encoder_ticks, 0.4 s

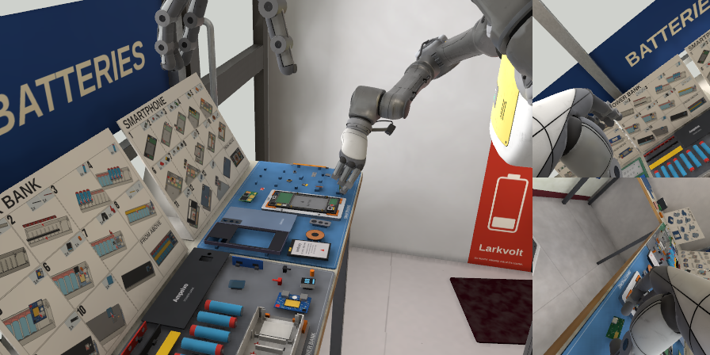R joints 28 65 -64 136 49 -41 -30, 437 -156 876, 35 5 -94, -15 99 0, 20, tips 15 25 122, 17 76 124, 7 47 80, -11 44 71. L joints 16 94 27 117 94 -94 33, 482 505 1346, 0 0 -100, -100 0 0, 104, tips 9 10 133, 25 -112 135, 6 -113 135, -11 -113 131. Torso joints 793. Base. Camera 299 1016 1464, 25 -87 -43, -96 -27 -1
2372,2790,1314,3595,2605,1587,1708,20,15,25,122,17,76,124,7,47,80,-11,44,71,2232,3118,2352,3377,3114,978,2420,104,9,10,133,25,-112,135,6,-113,135,-11,-113,131,793,0,0,2048

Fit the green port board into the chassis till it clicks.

2362,2785,1313,3588,2590,1593,1703,20,15,25,122,17,76,124,7,47,80,-11,44,71,2232,3117,2352,3377,3113,978,2420,104,9,10,133,25,-112,135,6,-113,135,-11,-113,131,793,0,0,2048
